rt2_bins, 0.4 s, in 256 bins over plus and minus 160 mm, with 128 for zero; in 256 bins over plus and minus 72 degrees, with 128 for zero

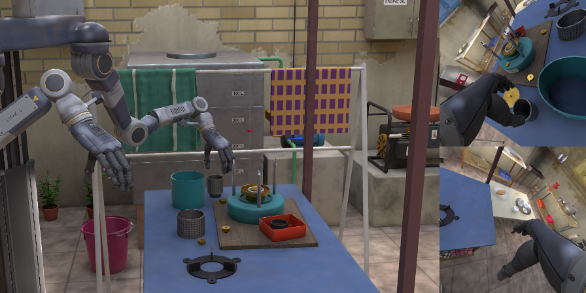R 462 -203 332, 0 0 -100, 100 0 0, 96, tips 15 -12 123, 21 106 124, 4 106 125, -13 107 122, -28 104 102. L 289 616 116, 0 0 -100, -96 26 0, 72, tips 15 -4 125, 21 -90 126, 4 -92 125, -12 -93 121, -27 -95 107. Base. Camera 1268 -1162 735, -46 85 -26, 88 48 -1

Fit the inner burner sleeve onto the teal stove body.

0 128 128 128 128 128 128 0 128 128 128 128 128 128 128 128 128 128 128 128 128 128 128 120 132 117 128 128 129 51 128 128 128 128 128 128 128 128 128 128 128 128 128 128 128 128 128 128
